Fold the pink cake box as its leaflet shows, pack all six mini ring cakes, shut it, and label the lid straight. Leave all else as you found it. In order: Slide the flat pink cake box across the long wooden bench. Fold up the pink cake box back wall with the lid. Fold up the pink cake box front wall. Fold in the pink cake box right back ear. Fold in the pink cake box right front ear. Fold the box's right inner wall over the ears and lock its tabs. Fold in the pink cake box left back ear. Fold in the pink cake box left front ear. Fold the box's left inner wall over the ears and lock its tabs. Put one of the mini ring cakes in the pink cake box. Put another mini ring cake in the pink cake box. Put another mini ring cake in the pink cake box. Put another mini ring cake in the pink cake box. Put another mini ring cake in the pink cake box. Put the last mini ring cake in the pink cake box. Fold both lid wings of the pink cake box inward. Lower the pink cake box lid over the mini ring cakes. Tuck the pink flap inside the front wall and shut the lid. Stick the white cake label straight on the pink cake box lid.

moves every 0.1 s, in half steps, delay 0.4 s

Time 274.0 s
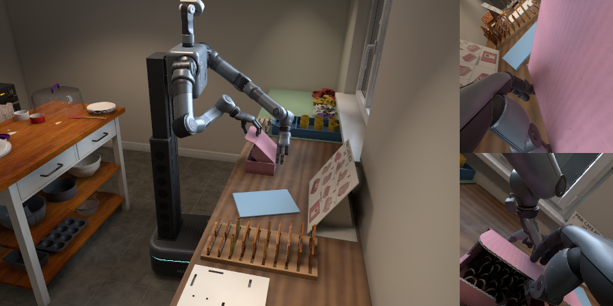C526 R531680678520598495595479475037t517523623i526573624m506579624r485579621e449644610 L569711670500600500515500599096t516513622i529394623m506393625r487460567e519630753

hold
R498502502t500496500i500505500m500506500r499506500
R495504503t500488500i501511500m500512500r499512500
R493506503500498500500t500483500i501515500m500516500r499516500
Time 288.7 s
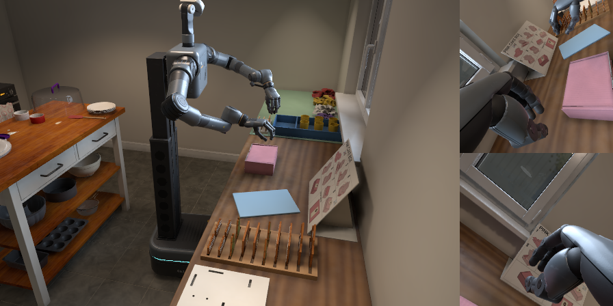C526 R546670642551585486582447478022t517528623i525566624m506567624r486568621e440616593 L562664725505599487460514591016t516469624i525437624m506437625r487460567e501615828

B500500487
B500500480
B500500473
R498500498 L498500498 B500500468
B500500462
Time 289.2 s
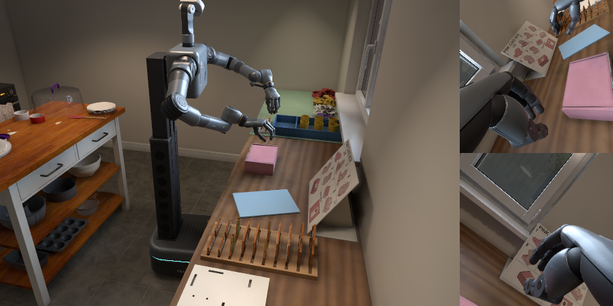C526 R546670641551585486582447477024t517527623i525567624m506567625r486568621e438616593 L562664724505599487461514591016t516469624i525437624m506437625r487460567e503615827

B501500457
B501500452
B500500446
R498500498 L500498498 B500500441
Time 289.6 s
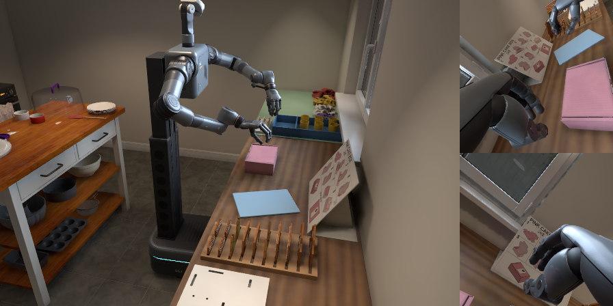C526 R538670631550585482579447470024t517527623i525567624m506567625r486568621e426616593 L562664713504599486469514594016t516469624i525437624m506437625r487460567e513615819

L498498498 B500500437
B501500433
L498500500 B501500429
B500500425
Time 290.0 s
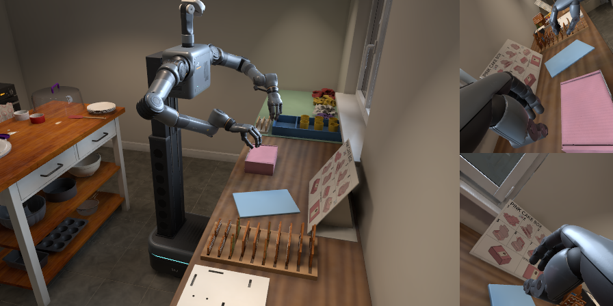C526 R524670616546585474574447458024t517527623i525567624m506567625r486568621e406616596 L560665693502599486484514598016t516469624i525437624m506437625r487460567e528615805

B500500423
B501500420
B501500417
R498500500500502500500 B500500416
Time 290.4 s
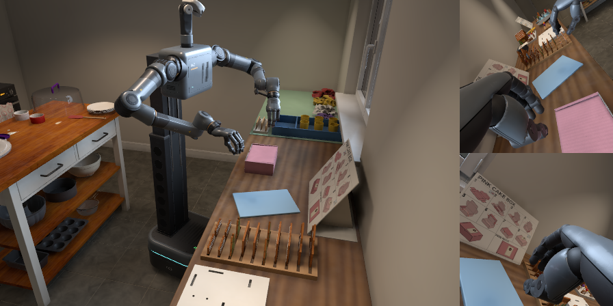C526 R500670599540585465564447444024t517527623i525567624m506567625r486568621e380616604 L552664667499599486504514599016t516469624i525437624m506437625r487460567e544615783

B500500415
B501500415
B501500416
B501500416
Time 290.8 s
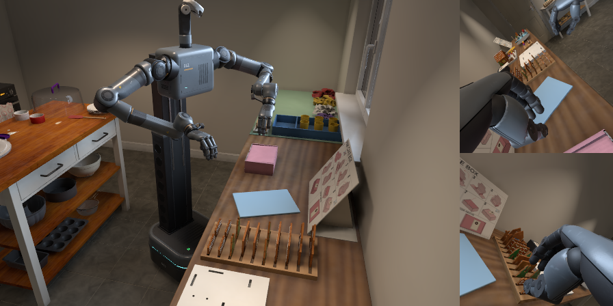C526 R469670586530585457548447430024t517527623i525567624m506567625r486568621e354616621 L535664639496599487528514595016t516469624i525437624m506437625r487460567e556615753

L500500500 B500500417
B500500419
B500500420
B501500423
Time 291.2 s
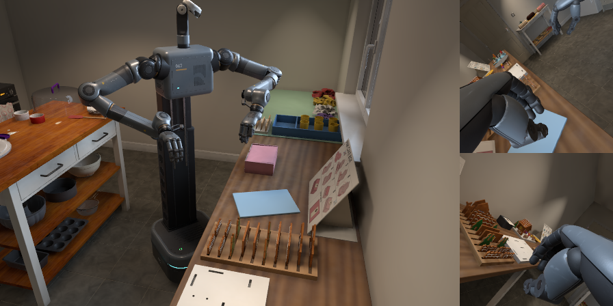C526 R434670581518585450528447420024t517527623i525567624m506567625r486568621e331616644 L512664616492599488551514585016t516469624i525437624m506437625r487460567e561615720

B501500426
B501500430
R502500500 B500500435
B500500439
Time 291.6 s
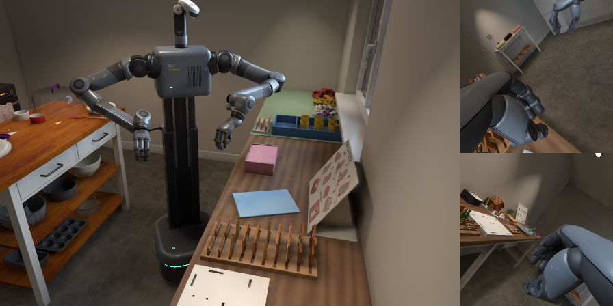C526 R404670584507585448510447416024t517527623i525567624m506567625r486568621e319616664 L487664601490599490568514572016t516469624i525437624m506437625r487460567e559615697

B500500444
R502498500 B501500448
L502500500 B501500453
B500500459
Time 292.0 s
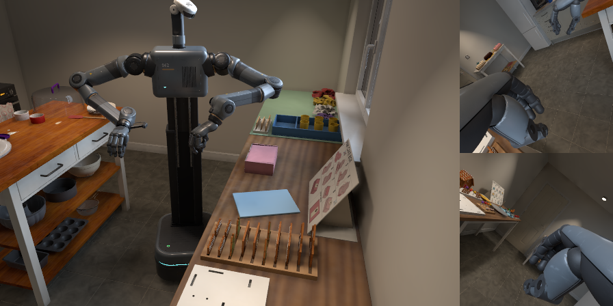C526 R376671593495585447492447415024t517527623i525567624m506567625r486568621e310616690 L461664592488599493582514555016t516469624i525437624m506437625r487460567e551615670

B500500465
B500500471
B500500478
L502500500 B500500484
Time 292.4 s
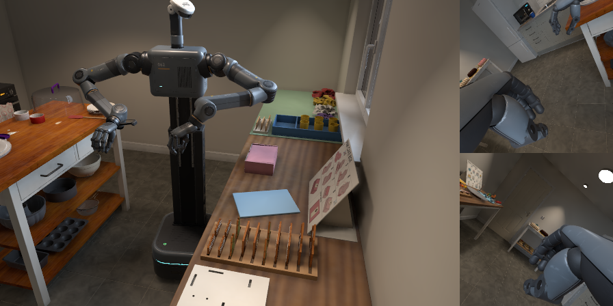C526 R355670605486585449477447418024t517527623i525567624m506567625r486568621e307616714 L438664589487599495591514539016t516469624i525437624m506437625r487460567e540615648

R503500497500498500500 L504500499 B500500490
B501500495
B506500493
B514500483
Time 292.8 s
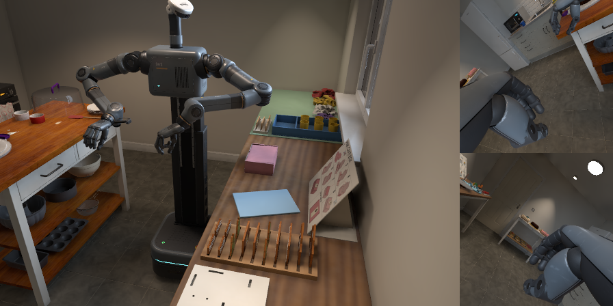C526 R346670612482585450470447421024t517527623i525567624m506567625r486568621e307616723 L427664589487599496594514532016t516469624i525437624m506437625r487460567e534615640

R498502498 B525499469
R495504495 L493504492 B535499457
R491506494 L492504492500500498500 B543498448
L493504494 B550497440
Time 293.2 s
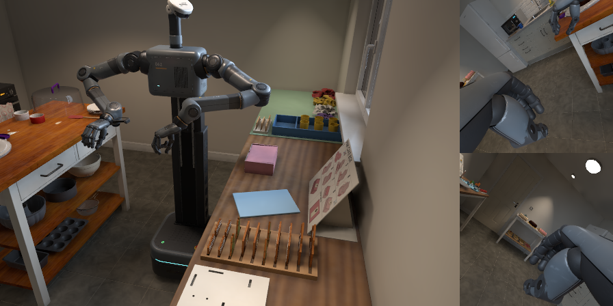C526 R343670613481585450469447421024t517527623i525567624m506567625r486568621e306616723 L424664588486599496594514530016t516469624i525437624m506437625r487460567e532615635

B556496432
R498500502500502500500 B561496428
L496500499 B563496427
B563496426
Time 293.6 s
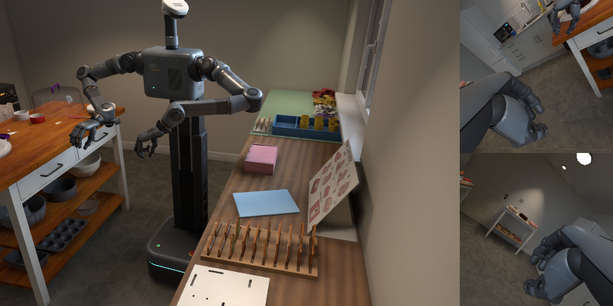C526 R325670611474585454459447426024t517527623i525567624m506567625r486568621e303616726 L402664575486599498598514516016t516469624i525437624m506437625r487460567e512615603

B562495425
B559496429
B555496436
B548497445
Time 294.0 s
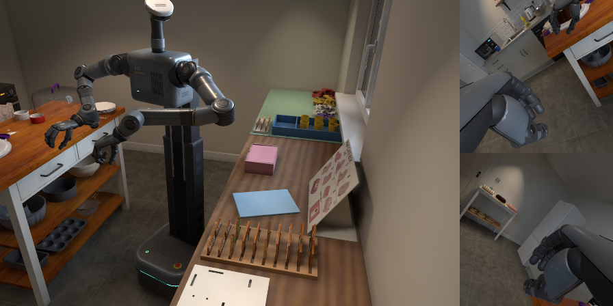C526 R295670612464585461443447437024t517527623i525567624m506567625r486568621e299616729 L361664560486599501599514494016t516469624i525437624m506437625r487460567e475615563

B541498452
B532498464
R506496501 B523499474
L508496502 B513499486
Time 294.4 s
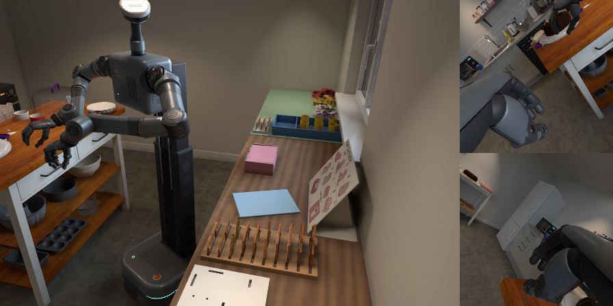C526 R266671620457585470430447451024t517527623i525567624m506567625r486568621e297616733 L320665554487599504595514473016t516469624i525437624m506437625r487460567e434615534

R506496499 B504499498
B501499504
L508498502 B504499509
R502500500500498500500 B508499514
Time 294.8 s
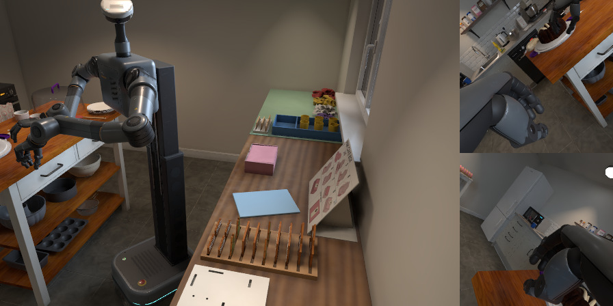C526 R253671625454585474426447459024t517527623i525567624m506567625r486568621e295616735 L300665555488599505592513463016t516469624i525437624m506437625r487460567e415615524

B510499521
R493504494 B513500528
B516500534
B518500538
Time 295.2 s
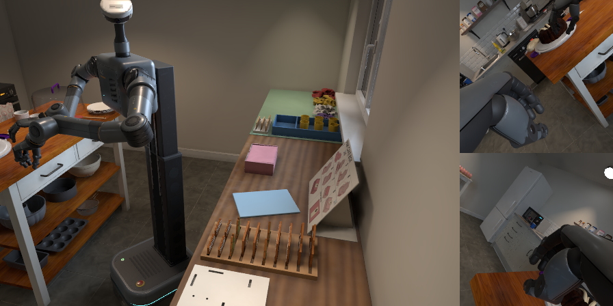C526 R254670623454585473427447458024t517527623i525567624m506567625r486568621e292616731 L302664553487599505593514465016t516469624i525437624m506437625r487460567e417615524

B520500543
L502500498500498500500 B522500550
B524501556
B527501561
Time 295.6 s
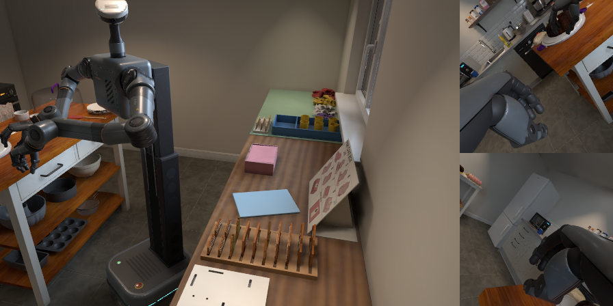C526 R251670607457585469431447451024t517527623i525567624m506567625r486568621e280616718 L304664542487599504595514472016t516469624i525437624m506437625r487460567e423615523

R501500496 B529502565
B531502570
B533503573
L502500498 B535503575
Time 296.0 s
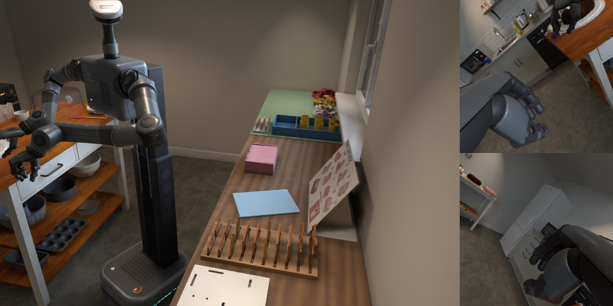C526 R250670586461585464437447443024t517527623i525567624m506567625r486568621e268616702 L311664527487599502598514485016t516469624i525437624m506437625r487460567e431615522

B536503577
B537503578
B538504580
B540504584
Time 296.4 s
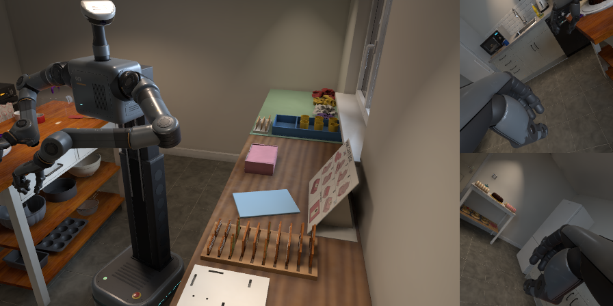C526 R256670547469585457451447431024t517527623i525567624m506567625r486568621e246617658 L329664503486599499599514506016t516469624i525437624m506437625r487460567e448615524

B541504584
B541504583
B541505584
B542505585
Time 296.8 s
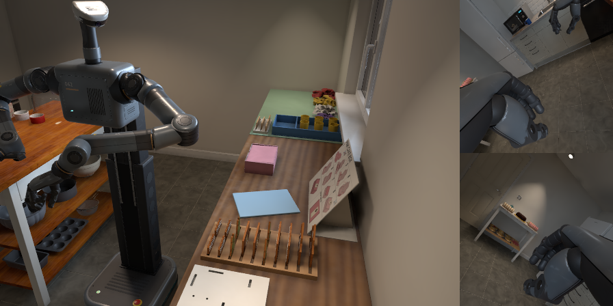C526 R272670507481585451468447421024t517527623i525567624m506567625r486568621e236617612 L353664481487599496595513529016t516469624i525437624m506437625r487460567e464615531

R504498501 B543505583
B542504581
R502500500 B542504582
B542504582
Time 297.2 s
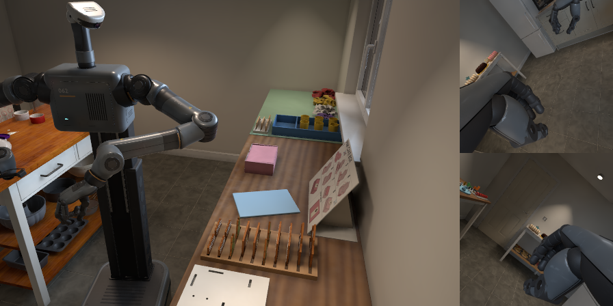C526 R300671468494585448490447416024t517527623i525567624m506567625r486568621e238617560 L385664465489599493584513553016t516469624i525437624m506437625r487460567e479615542

L502498502 B541504582
B541504581
B540504579
B538504575
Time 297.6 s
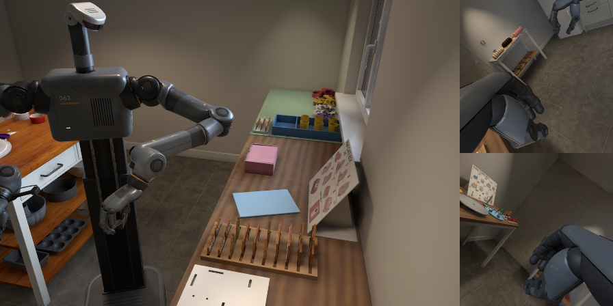C526 R332671442506585448509447416024t517527623i525567624m506567625r486568621e248617523 L415664457491599490570514571016t516469624i525437624m506437625r487460567e488615551

B537504574
B537504571
B535504567
B533503564
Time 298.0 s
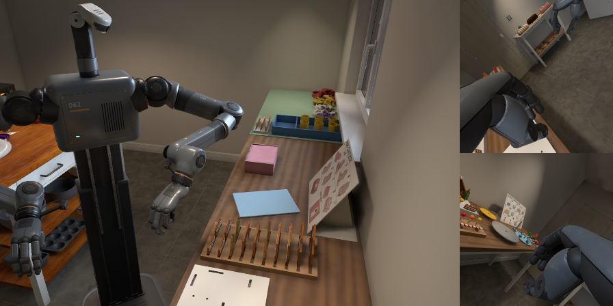C526 R379671419521585451533447422024t517527623i525567624m506567625r486568621e279617469 L454664458494599488547514587016t516469624i525437624m506437625r487460567e499615571

B531503560
R498498502 B530503555
L498498502 B528503552
B525502546
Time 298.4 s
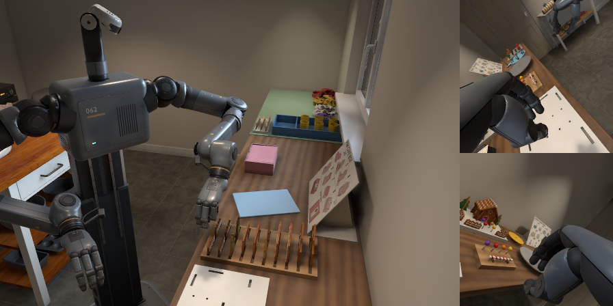C526 R420671412531585457550447431024t517527623i525567624m506567625r486568621e311617438 L485664467496599487526514596016t516469624i525437624m506437625r487460567e502615587

L498500500 B524502541
B522502537
B519502533
B517502529
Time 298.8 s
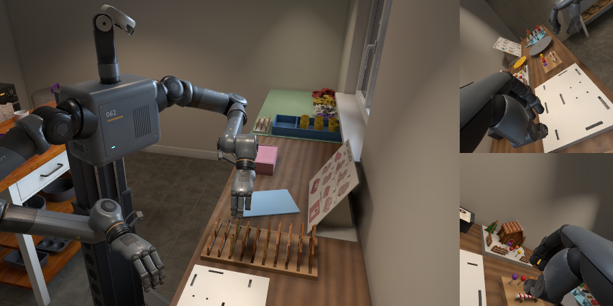C526 R454670413539585464562447442024t517527623i525567624m506567625r486568621e340617419 L507664479499599486507514599016t516469624i525437624m506437625r487460567e502615600

B514501524
B511501519
R496500499 B509501515
L497498497 B507501513
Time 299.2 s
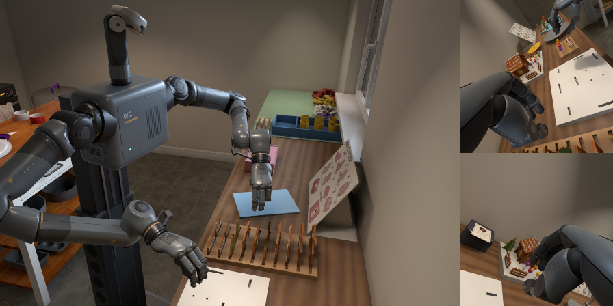C526 R478670417543585469569447450024t517527623i525567624m506567625r486568621e363617409 L522664490501599486494514599016t516469624i525437624m506437625r487460567e501615608

B504501508
R498498500 B501501504
hold
hold
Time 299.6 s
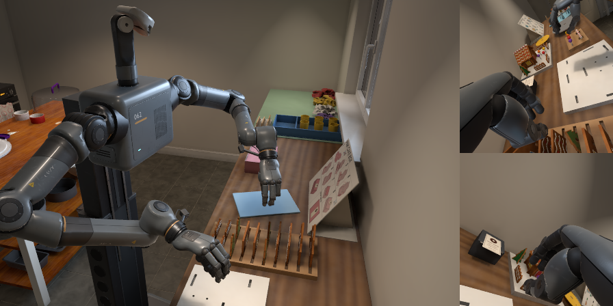C526 R489670420545585472572447455024t517527623i525567624m506567625r486568621e373616405 L528664495502599486488514598016t516469624i525437624m506437625r487460567e500615611

hold
hold
hold
hold
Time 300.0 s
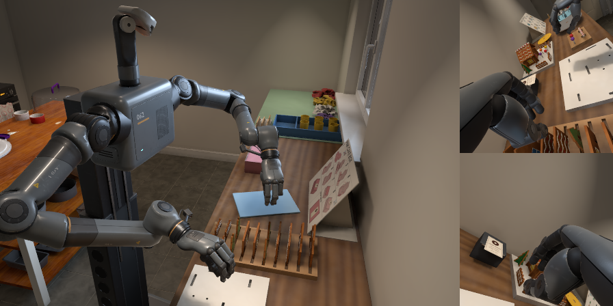C526 R490670420545585472572447455024t517527623i525567624m506567625r486568621e374616405 L529664495502599486488514598016t516469624i525437624m506437625r487460567e501615611

hold
hold
B500500500
R500502500
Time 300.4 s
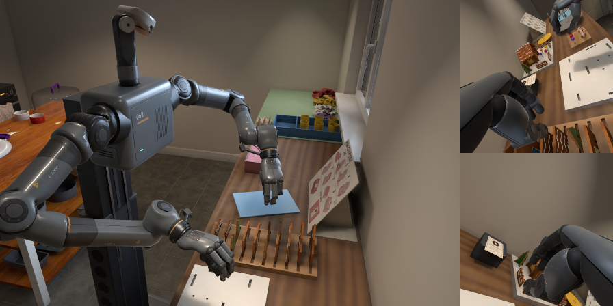C526 R490670421545585472572447455024t517527623i525567624m506567625r486568621e374616405 L529664496502599486487514598016t516469624i525437624m506437625r487460567e500615612

R500508500501498504500
R500514500502496511500
R502522498501494513500e504504501
R502530500502492517500e503510503
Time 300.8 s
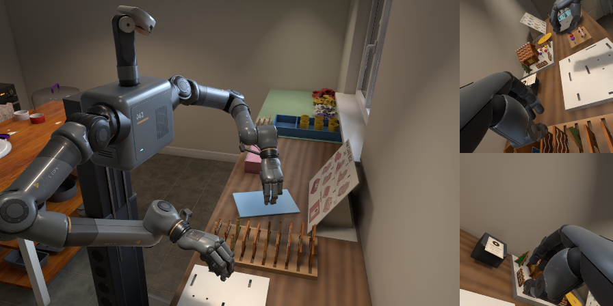C526 R490670421545585472572447455024t517527623i525567624m506567625r486568621e374616405 L529664496502599486487514598016t516469624i525437624m506437625r487460567e500615612

R500536502506490522500e504508501
R501540504507486524500e506506499
R503544507509482526500e508508500
R502546511511480525500e510508500
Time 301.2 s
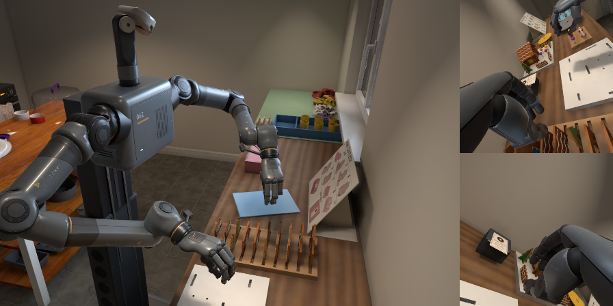C526 R490675421539588475578453458024t517527623i525567624m506567625r486568621e375617405 L529664496502599487487514598016t516469624i525437624m506437625r487460567e500615612

R502546517513476523500e510508500
R504544521516472522500e510510500
R505540526517468518500e512510501
R508532530520466512500e512510501
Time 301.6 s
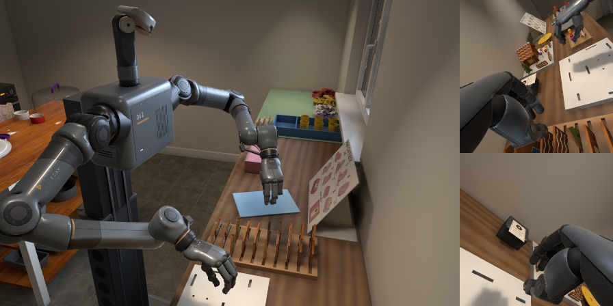C526 R490684422524596484589471466024t517527623i525567624m506567625r486568621e377619405 L529664496502599487487514598016t516469624i525437624m506437625r487460567e500615612

R513526534521466507500e514512501
R519518535523466499500e516512501
R525508534523468491500e516512501
R532498533522472482500e516512501
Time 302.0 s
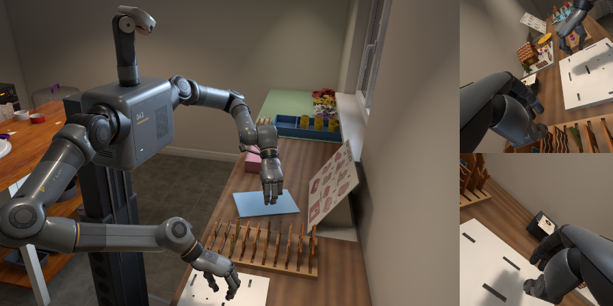C526 R490694428512599499598488485024t517527623i525567624m506567625r486568621e379621405 L529664496502599487487514598016t516469624i525437624m506437625r487460567e500615612

R537488528522476474500e518510500
R542482522521480470500e518512502
R548476513518488465500e520514502
R553470503512498462500e520512502
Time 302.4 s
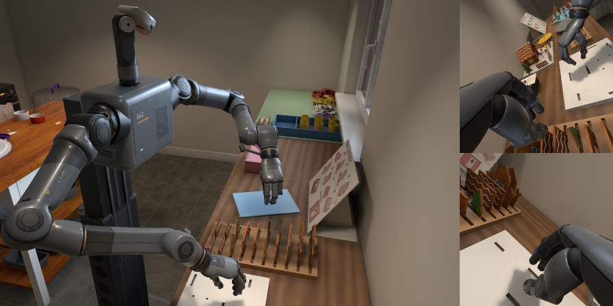C526 R495697437513597519599485507024t517527623i525567624m506567625r486568621e383624405 L529664496502599487487514598016t516469624i525437624m506437625r487460567e500615612

R553470493508506463500e518512502
R553470483506512462500e520512504
R551472472504518464500e520512504
R547476463499526469500e518510504
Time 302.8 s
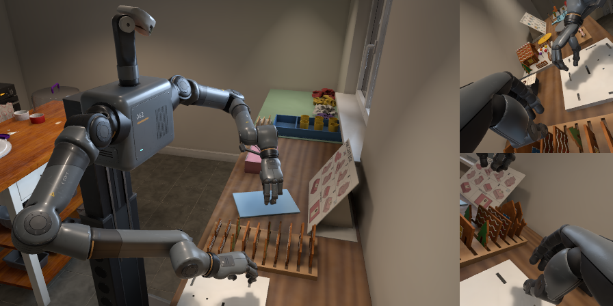C526 R506691441533588535590460515024t517527623i525567624m506567625r486568621e388627406 L529664496502599487487514598016t516469624i525437624m506437625r487460567e500615612

R542482458495530476500
R536488455494532482500
R529496451494534489500e518508502
R522502454493534494500e516508503
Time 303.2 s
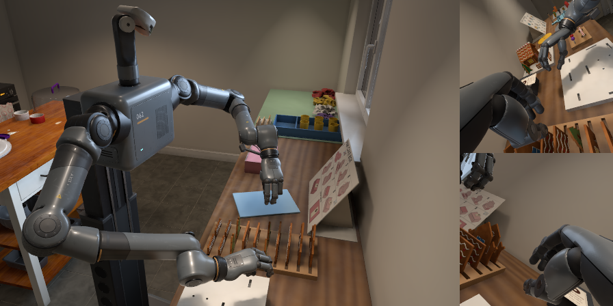C526 R519685436559574533577436503024t517527623i525567624m506567625r486568621e392629406 L529664496502599487487514598016t516469624i525437624m506437625r487460567e500615612

R516506454492532500500e516504501
R510510461493528505500e514504501
R507512467492526507500e514504503
R504512472494524509500e512502503
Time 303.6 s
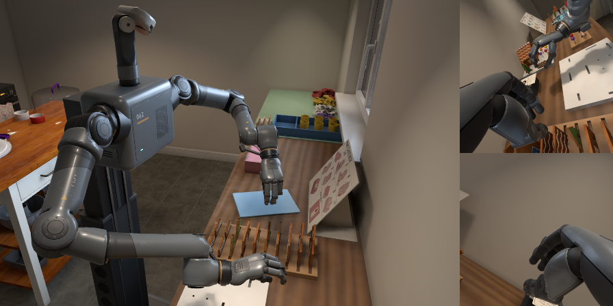C526 R527682425573567513568428488024t517527623i525567624m506567625r486568621e396631407 L529664496502599487487514598016t516469624i525437624m506437625r487460567e500615612

R499514475496520509500e510502500
R498514481496514509500e508502500
R499510487496512507500e508502502
R498508491499508506500e506500501
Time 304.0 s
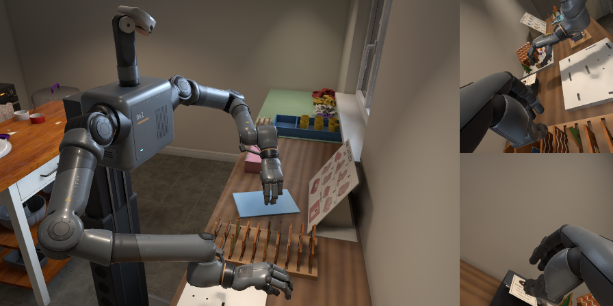C526 R529685416572569493567429477024t517527623i525567624m506567625r486568621e399632408 L529664496502599487487514598016t516469624i525437624m506437625r487460567e500615612

R497506493499504504500e502500500
hold
hold
R515532495496502489500
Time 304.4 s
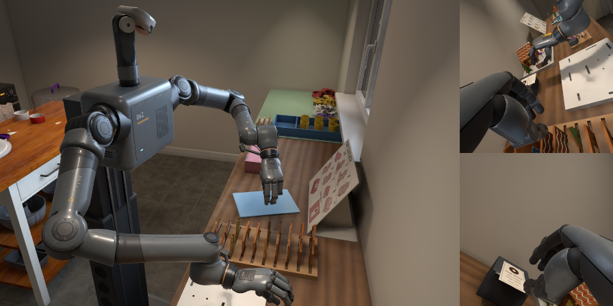C526 R529688412566573484568433472024t517527623i525567624m506567625r486568621e400632408 L529664496502599487487514598016t516469624i525437624m506437625r487460567e500615612

R529566488493502476500e518588567
R534576487492502472500e536588579
R539570488492500472500e561564575
R542550493493500476500
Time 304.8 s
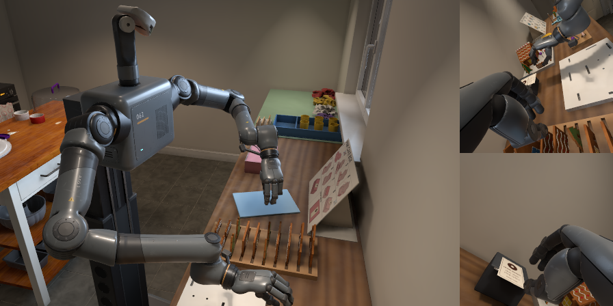C526 R529689411566573482568432471024t517527623i525567624m506567625r486568621e401636411 L529664496502599487487514598016t516469624i525437624m506437625r487460567e500615612

R546526496494500482500
R547510492496500489500
R543504489497500493500
R528502492499500496500
